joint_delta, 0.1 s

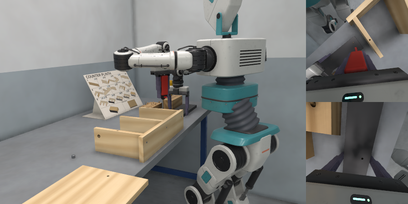R joints 83 10 -98 93 -97 82 -32, 405 15 13, 0 -1 -100, -90 -44 1, 100. L joints 90 54 -78 131 -82 99 75, 334 193 157, 1 0 -100, 5 100 0, 42. Torso joints 315. Base. Camera -731 1043 420, 79 -58 -21, -60 -80 -3

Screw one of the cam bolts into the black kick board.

R502498502499502502499490 L489502492499490494491490 B500500500
